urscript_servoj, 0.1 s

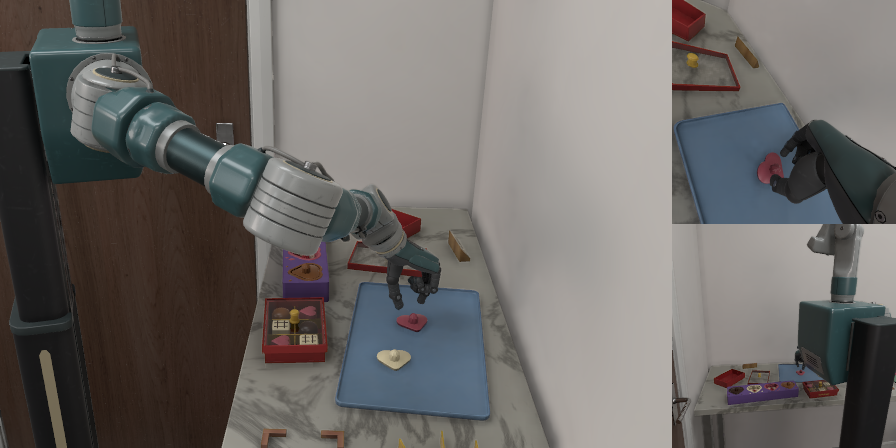R joints 76 55 -106 109 -145 48 -111, 538 -169 52, 0 -2 -100, 99 17 0, 17, tips 15 24 124, 15 69 126, 6 43 74, -10 40 66, -22 39 60. Torso joints 811. Base. Camera 97 -1210 716, 25 87 -42, 96 -27 1
servoj([1.3330, 0.9635, -1.8440, 1.8954, -2.5301, 0.8448, -1.9429])
rq_move(209)
set_thumb([0.015, 0.024, 0.124])
set_index([0.015, 0.069, 0.126])
set_middle([0.006, 0.043, 0.074])
set_ring([-0.010, 0.040, 0.066])
set_little([-0.022, 0.039, 0.060])
set_torso([0.811])
set_base([0.000, 0.000, 0.0000])

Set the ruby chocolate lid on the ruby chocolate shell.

servoj([1.3234, 0.9618, -1.8455, 1.8759, -2.5350, 0.8274, -1.9467])
rq_move(210)
set_thumb([0.015, 0.025, 0.124])
set_index([0.015, 0.070, 0.126])
set_little([-0.021, 0.039, 0.060])
set_base([0.000, 0.000, 0.0001])
